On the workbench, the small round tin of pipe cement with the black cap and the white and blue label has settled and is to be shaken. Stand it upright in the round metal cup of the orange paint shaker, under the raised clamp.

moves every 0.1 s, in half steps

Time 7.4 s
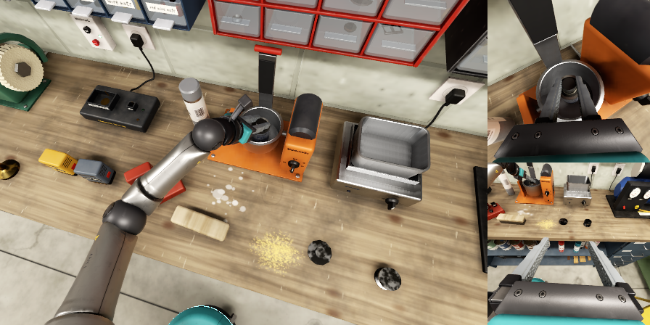C565 R523610180528556578594500465080e503625086 L507654352552565555572500431027e426637280

hold
L500500500
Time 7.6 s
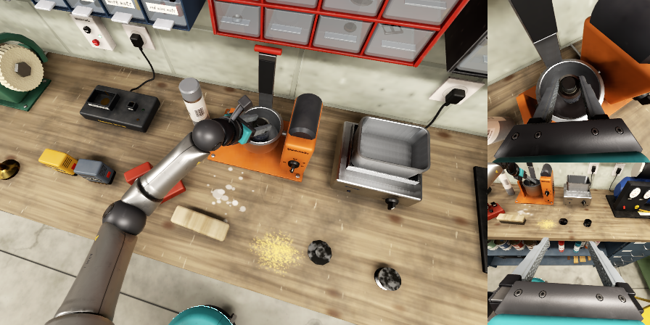C565 R523610180528556578594501465080e503625086 L507654352552565555572500431042e426637279

hold
L496492496
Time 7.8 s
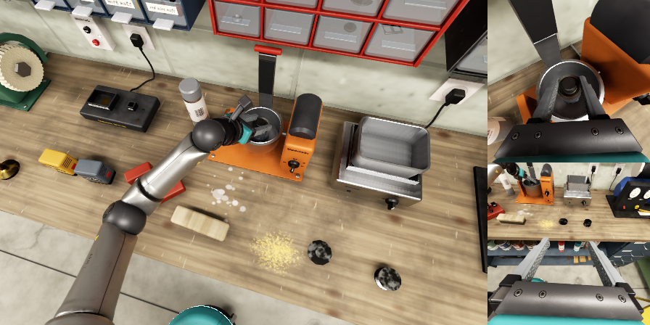C565 R523610180528556578594501465080e503625086 L507654352552565555572500431042e426637279

L488478487
L477462475500500500538
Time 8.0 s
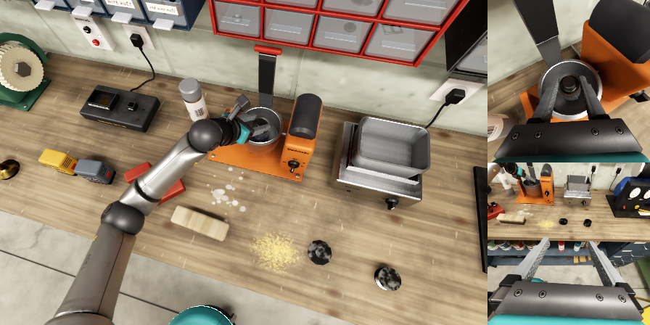C565 R523610180528556578594501465080e503625086 L506652351552565555572500431042e425637279

L466450464
L459448456
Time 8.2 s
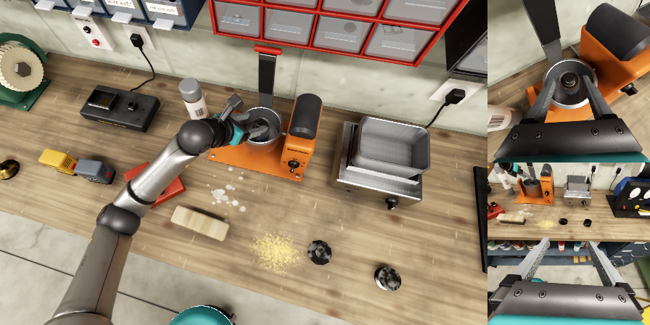C565 R523610180528556578594501465080e503625086 L501645346552565555572500431060e422637279

L456450453
L458456455
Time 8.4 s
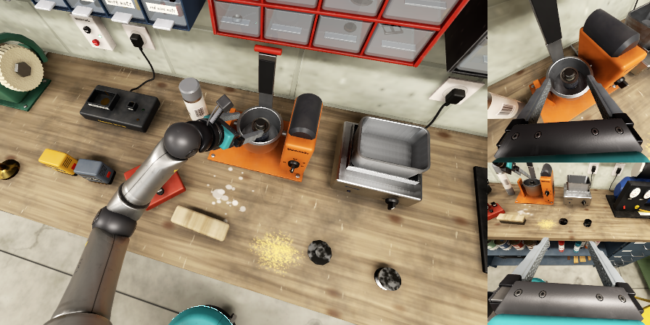C565 R523610180528556578594501465080e503625086 L496639341552565555572500431078e419639277

L462464459
L473476471
